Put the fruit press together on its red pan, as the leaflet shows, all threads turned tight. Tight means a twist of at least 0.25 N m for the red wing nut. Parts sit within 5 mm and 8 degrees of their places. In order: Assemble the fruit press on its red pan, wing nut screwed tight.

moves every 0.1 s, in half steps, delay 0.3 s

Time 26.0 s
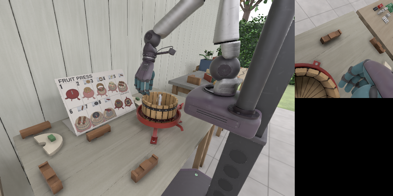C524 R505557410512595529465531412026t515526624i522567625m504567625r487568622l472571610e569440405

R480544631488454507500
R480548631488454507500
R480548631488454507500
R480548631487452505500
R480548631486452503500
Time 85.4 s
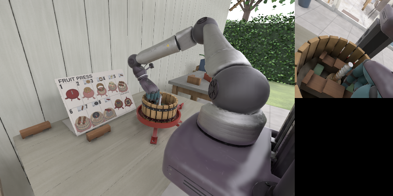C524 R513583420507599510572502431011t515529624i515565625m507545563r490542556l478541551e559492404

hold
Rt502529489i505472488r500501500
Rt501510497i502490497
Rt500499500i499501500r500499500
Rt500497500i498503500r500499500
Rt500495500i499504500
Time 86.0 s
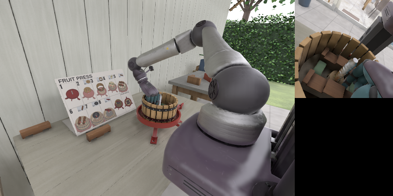C524 R513585420507599510572502431012t515528624i517565625m507545563r490542556l478541551e559493404

Rt501494500i500506500m500499505r500500503l500500503
Rt500496500i500503500m500499506r500499504l500499503
Rt500499500m499500506r500499507l501498506
R501496497m499500506
R501480497m500500505r500500504l500500503
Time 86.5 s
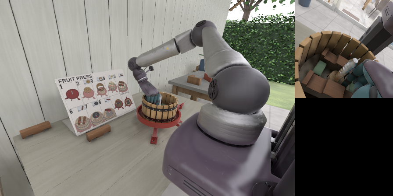C524 R513585420507599510572502431021t515522624i515571625m507544565r490541558l478541553e559493404

R501460497m500499504r500500502l500500502
R499430498m500500502r500500502l500500502
R496404497
R481386490
R461388478501500497500
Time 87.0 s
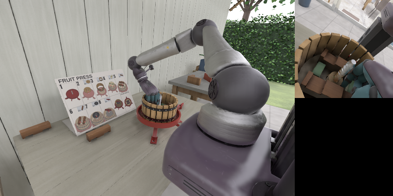C524 R513581420507599510572502431021t515522624i515572625m506543573r490540565l478539558e560490403

R426422460e449476489
R396466447e422506504
R381512440501498497500
R377540437
R377554437501500497500
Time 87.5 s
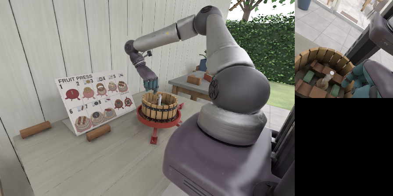C524 R507563418507599510572502431021t515522624i515572625m506544574r490540566l478539559e557482399

R379562436
R379566436499500498500
R380566438
R380566438501500497500
R381568440
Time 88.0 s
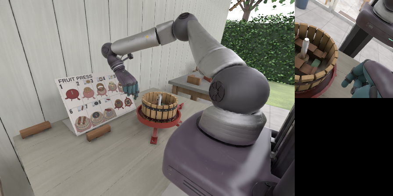C524 R480571405510599510572500431021t515522624i515572625m506544574r490540566l478539559e531492401

R383574440
R390582444
R404592450500498500500
R421596459
R446586472502498499500
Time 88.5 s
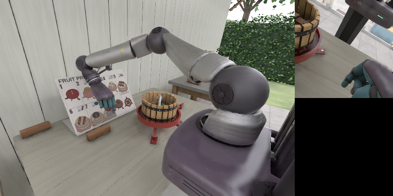C524 R455585393512599510572499431021t515522624i515572625m506544574r490540566l478539559e507507394

R471568484502500499500
R489542492
hold
hold
hold
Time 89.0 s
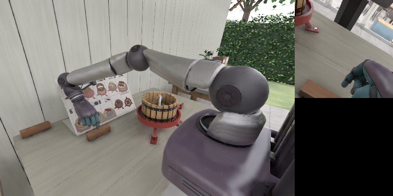C524 R442602386513599511573498431021t515522624i515572625m506544574r490540566l478539559e494521386

hold
R503512501t500498500i500502500
R501524502498500501500
R501534502
R501532502
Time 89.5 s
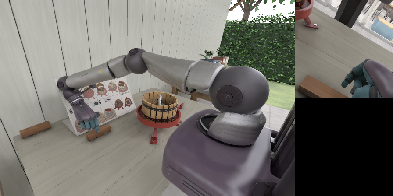C524 R442604386513599511573498431021t515522624i515572625m506544574r490540566l478539559e494522386

R503524501
hold
hold
hold
hold
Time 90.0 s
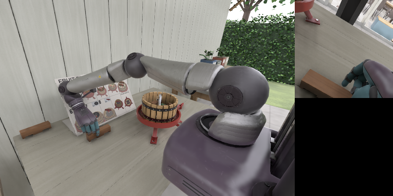C524 R442610386512599510573498431024t515520624i515574625m506544574r490540566l478539559e493526385

Rt500512500i500488500
hold
Rt500511500i501488500
Rt501505499i501493498
Rt503520493i504478492m500500497r500500497l501500498
Rt504533485i506467483
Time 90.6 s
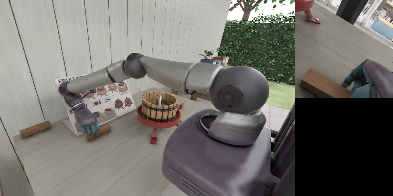C524 R442610386512599510573498431013t515527625i515567626m506544574r490540566l478539559e493526385

R503490501501498502500t504537483i506465482m500500497r500500497l501500497
R504472500501496502500t504539482i506464481m500500497r500500497
R507442501501488502500i506464482m500500497l501500498
R514410504500476500500t505538483m500500497r500500497l500500498
R527388508500464500500m500500497l500500498
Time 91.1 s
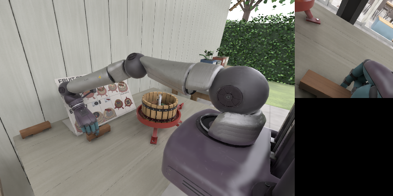C524 R442609386512599510573498432011t514528624i516564625m506544570r490540562l479539556e493525386

R544378515500456500500m500500497r500501497l500500498
R564378522500452500500
R583388532500450500500t507538483m500500497r500501498l500501498e567380518
R598400538499450498500e578380514
R612414542501450497500e584370500
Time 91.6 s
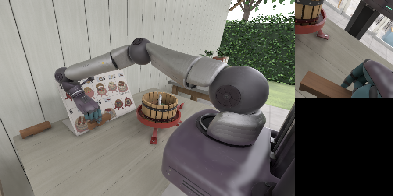C524 R446591388509599513585499448011t514528624i515564625m506544566r490541559l479539554e497513388

R620426544499450498500m500501499r500501499l500501499e594378497
R625432546499450498500
R626436548499450498500
R626438548502450499500t505539482r499501499l500501499
R626438548502450499500
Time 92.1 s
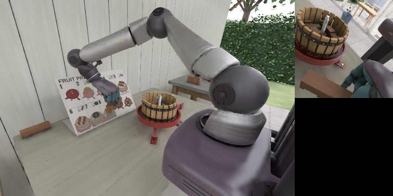C524 R466572396504599515598499481011t515528624i515564625m507545563r490542557l478541552e513488391

R625440546502450499500
R627440545499450498500
R625440546499450498500e634424436
R628440547502450499500e634426420
R628442547502450499500e632430403
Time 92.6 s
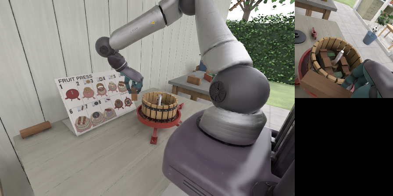C524 R493559407498599515598499520012t515528624i515564625m507545563r490543556l478542551e543464385

R629456548502450499500
R630476547501450497500
R620512544501450497500
R599554535502452499500
R567576523500456500500
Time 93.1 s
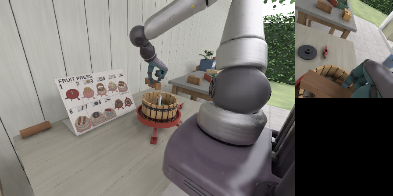C524 R518549417492599514585499553012t515528624i515564625m507545563r490543556l478542551e569451366

R536578512500466500500e539526526
R515558503500476500500
R504534500
R501514497
hold
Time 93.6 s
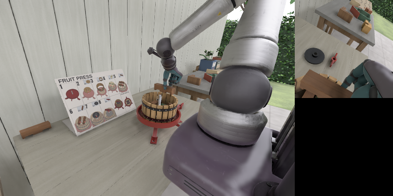C524 R532561422490599511567499574012t515528624i515564625m507545563r490543556l478542551e580453364

hold
hold
R501512497
R503526496
R502546495
R503560496
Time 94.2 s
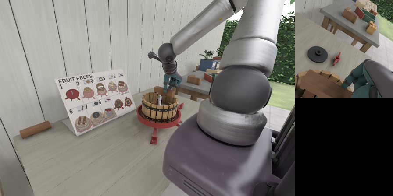C524 R532563422489599511565498576012t515528624i515564625m507545563r490543556l478542551e580454366

R501562497
R501554497
R499542498
R501534497e500530534
R501522497
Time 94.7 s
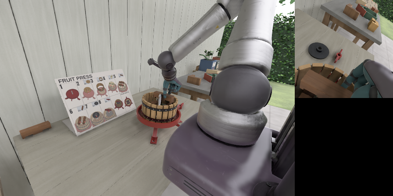C524 R532572421489599511565498576012t515528624i515564625m507545563r490543556l478542551e580458373

hold
hold
hold
R501500502498500496500
R501500502494500494500
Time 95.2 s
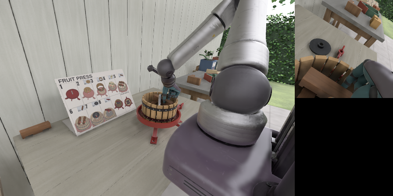C524 R532578421489599511565498576011t515528624i515564625m507545563r490543556l478542551e579463379

R500502504493500490500
R497506504489500488500
hold
hold
hold
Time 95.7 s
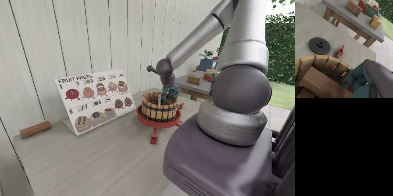C524 R532579421493599508565498576011t515528624i515564625m507545563r490543556l478542551e578464380

hold
R501498502
R502494504
R502492504
hold
hold
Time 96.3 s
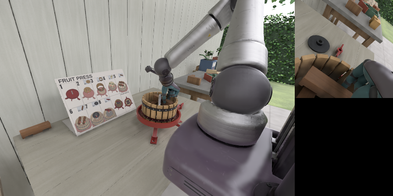C524 R532578421495600506565499576011t514528624i515564625m507545563r490543556l478542551e577464381

hold
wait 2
R500500496
R500504496
R500508496
R501508497
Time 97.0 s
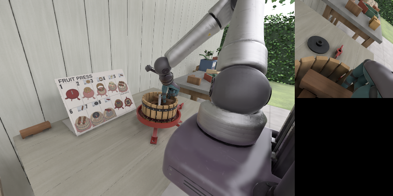C524 R532578422496600505565499576011t515528624i515564625m507545563r490543556l478542551e577463380

hold
hold
hold
hold
hold
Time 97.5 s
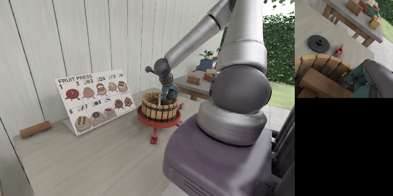C524 R532579422496600506565499576011t515528624i515564625m507545563r490543556l478542551e577464381

Rt503521493i503481493
Rt499500500i500499500
Rt500498500i500502500
Rt500496500i500504500
Rt500494500i500506500m500500502r500499502l500499501
Ri500506500m500499507r501497503l501497503
Rt500498500i500502500m500498507r500498506l500499504
Rm500499507r500499504l500500505
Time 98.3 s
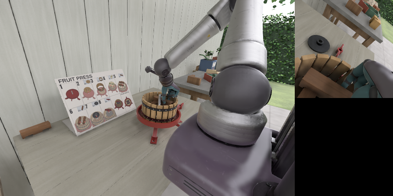C524 R532579422496600506565499576019t515523624i515569625m507545563r490542556l478542551e577464381

R499490498t501501500m500500505r500500503l501499505
R499472498m500500502r500500502
R499442498500498500500m500500502r500500502l501499503
R496408497500492500500r500500502e513442420
R484384495500484500500r500500502e512432400
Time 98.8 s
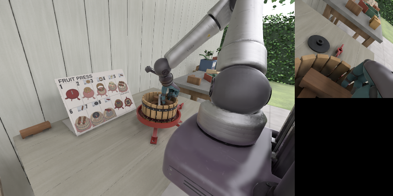C524 R532578422496600505565499576021t515522624i515572625m507543573r490540563l479539558e577463380

R460372490501476502500r500500502e504434395
R431382485501472502500e491448416
R401402481501470502500e477468453
R378430477501470502500e466488496
R364454476501470502500e456504528
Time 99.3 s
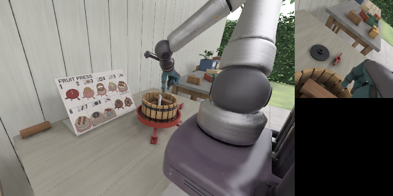C524 R527556421495600505556499583021t515522624i515572625m507543574r490540566l479539560e578451363

R354472475501470502500
R352482475501470502500
R351488474501470502500
R351490474501468502500
R351492474501470502500
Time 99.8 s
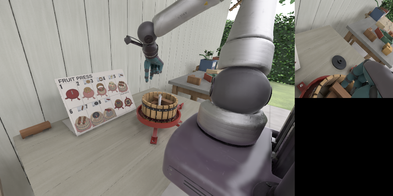C524 R500546416493600505538498592021t515522624i515572625m507543574r490540566l479539560e569451367

R351492474501470502500
R353492473501470502500
R353490473500470504500
R353490473500470504500e410546540
R353490473500470504500
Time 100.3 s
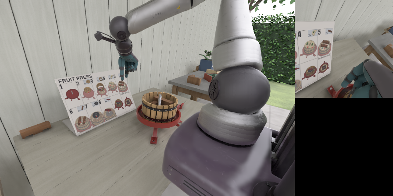C524 R469545411491600503518498598021t515522624i515572625m507543574r490540566l479539560e552458378

R354492475501470502500
R352492475501470502500
R351492474501468502500
R351490474500468504500
R354490475500470504500
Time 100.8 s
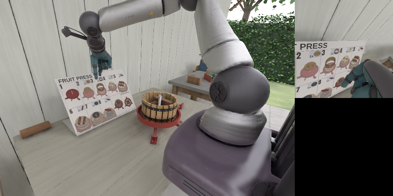C524 R439543406490599501497499600021t515522624i515572625m507543574r490540566l479539560e533467385

R354490475500470504500
R354490475502470504500
R354492475499470503500
R354496475500470504500
R353506477500470504500
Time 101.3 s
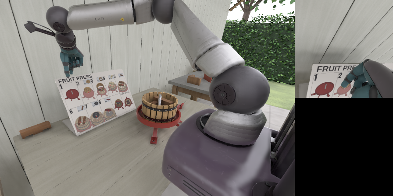C524 R409542401489599498475499597021t515522624i515572625m507543574r490540566l479539560e512478383

R361528478500470504500
R373556480500470504500
R398586485500470504500
R429614491500470504500
R460632497500470504500
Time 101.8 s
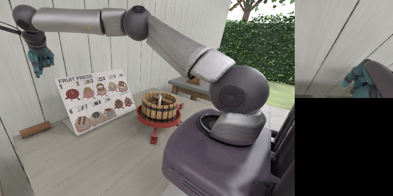C524 R379545396488599495455499590021t515522624i515572625m507543574r490540566l479539560e490495373

R482644501499470503500
R495648503499470503500
R501650502499470503500
R503648501499470503500
R504644500499470503500
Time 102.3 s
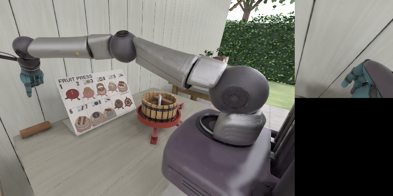C524 R369571395488599492438499578021t515522624i515572625m507543574r490540566l479539560e483512372

R504626500499474503500
R503600501499480503500
R503566501499488503500
hold
hold
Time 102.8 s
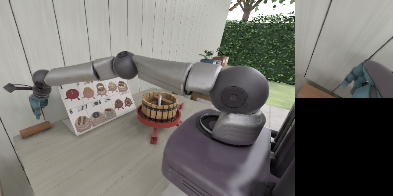C524 R369599395489599489424498565021t515522624i515572625m507543574r490540566l479539560e484527375

R504502500
hold
hold
hold
hold
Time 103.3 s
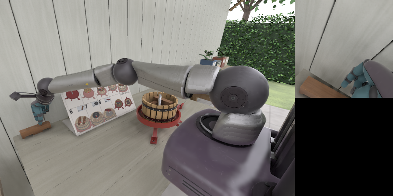C524 R369603395489599489422498563021t515522624i515572625m507543574r490540566l479539560e484530375

hold
R504496500
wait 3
R503510501500498500500t500498500i500502500
R504524503
R505536502
R504536500
R504526500
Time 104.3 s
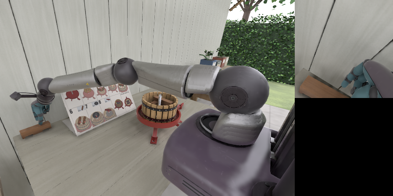C524 R369604395489599489422498562022t515521624i515573625m507543574r490540566l479539560e484531375

R504514500500500500500
hold
hold
hold
Rt500506500i500494500
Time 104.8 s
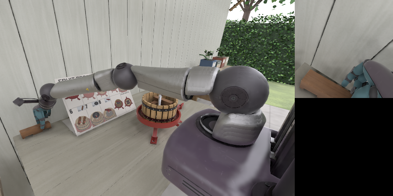C524 R369610395489599489421498562023t515520624i515574625m507543574r490540566l479539560e484535374

Rt500513500i500488500
Rt500512500i501488500
Rt500503499i500496499
Rt502516495i503483494m500500498r500501498l500500498
Rt503530488i505470487m500500497r500500497
R502494499t504537483i506465482m500500497r500500497l501500497
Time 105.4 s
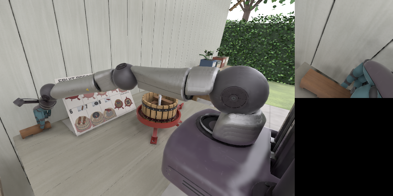C524 R370610395489599489422498562013t515527625i515566626m507543574r490540566l479539560e484535374

R502478499m500500497r500500497
R502456499500504500500t505537483i505463481m500500497r500500497l501501497
R504422500500512500500m500500497r500500497
R504394500500518500500m500500497r500500497l500500498
R504370500500526500500t507537483i506464482m500500497r500501497l500500498
